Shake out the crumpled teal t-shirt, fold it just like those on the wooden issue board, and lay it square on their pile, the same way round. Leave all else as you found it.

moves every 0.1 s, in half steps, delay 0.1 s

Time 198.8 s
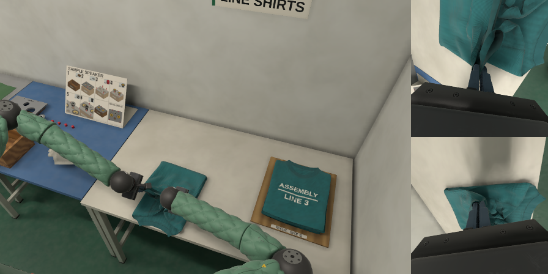C546 R476795434517587546469549418003e556713326 L425795452517587546470549418005e309689464

R483544456508500495500 L483544456507500497500
R487528473506500499500 L488530471506500499500
R494508491
R497498498 L498496499
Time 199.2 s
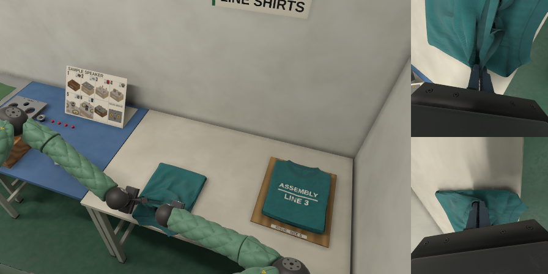C546 R473804425519585550470553421003e556719323 L422804444518585549470553420005e312697464

hold
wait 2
R498498499 L498498499
hold
hold
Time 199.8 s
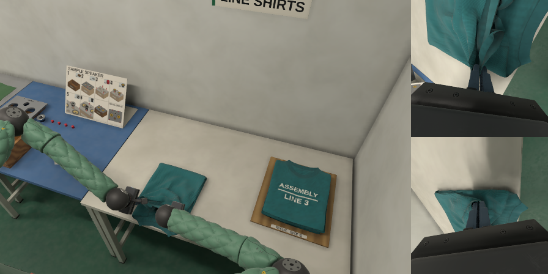C546 R473804425518585550470553421003e556719323 L422804444518585549470553420005e312697464

L498498499
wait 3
R499502490501500498500 L490502494501500498500
R502506482 L483508489504500498500
R505510477504500498500 L480512487
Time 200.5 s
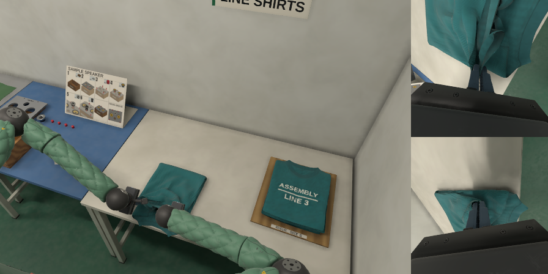C546 R473805425519585550470553421003e556719323 L422805444519585550470553420005e312697464

R504510479 L481512488504500498500
R502514478504500498500 L483514486
R500512481 L485514486504500498500
R499512483503500499500 L487514487
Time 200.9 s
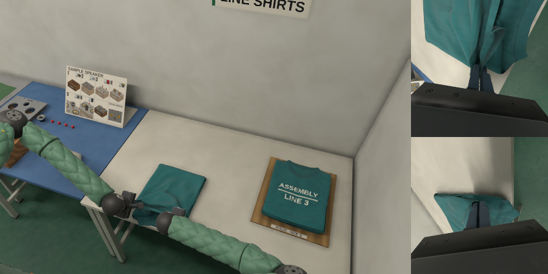C546 R474808420520583552471555422003e557721319 L418808441520583551471555422005e310701464

R496514483503500499500 L487514487503498499500
R496516483 L488516485503500499500
R495516485503500499500 L490516486503500499500
R496508491 L493508493
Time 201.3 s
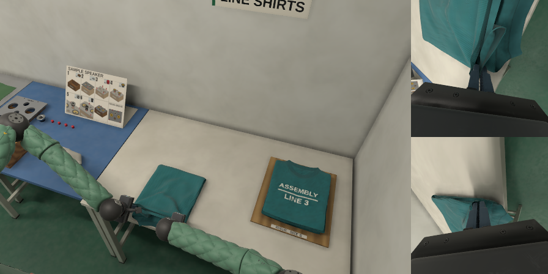C546 R474811417520583553471556423003e557723316 L416812439520582553472557423005e310704464

R497502493501500498500 L495502497
L497498498
hold
hold
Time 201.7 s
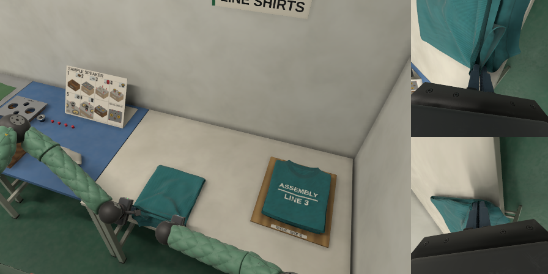C546 R474813416520582554472557423003e557724315 L416813438520582554472557423005e310706464

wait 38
R493498500 L500500496502500501500
R487500501503500499500 L504500493
R487502501 L504500493503500499500
R491500499503500499510 L504500493503500499510
R494498498503500499505 L500500493503500499503
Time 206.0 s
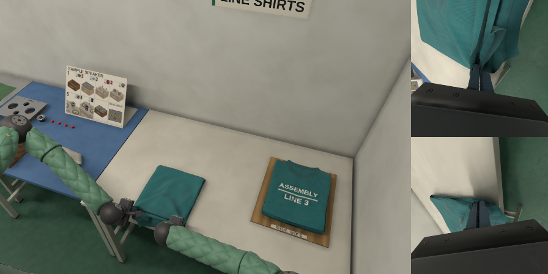C546 R472814416520581555472558424003e556725317 L417813437520581555472558424005e312707464

R494496498504500498508 L498496496503500499506
L497496498504500498500
R495494497504500498510 L497496498504500498510
L498496496503500499500
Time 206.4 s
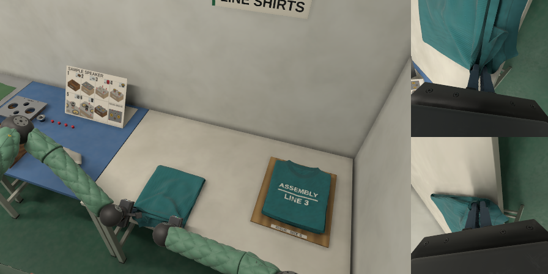C546 R472813416521580556472560425011e556726317 L417813436521580556472560425010e313707464

R496494495503500499500 L499494494503500499500
R495492490504500498500 L498490489506500499500
R490488482507500497504 L493488481507500497504
R486482474507500497500 L490482475507500497500
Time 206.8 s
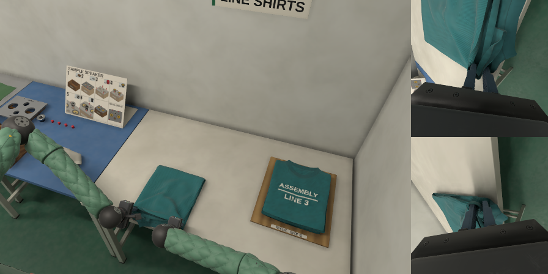C546 R471813415522578558473562426016e556726316 L417813435521578558472562427016e314708464

R484478469506500499500 L487478468507500497500
R486474470507500497500 L488474466507500497500
R487476473507500497512 L489476472506500499511
R488478478507500497500 L493478477506500499500
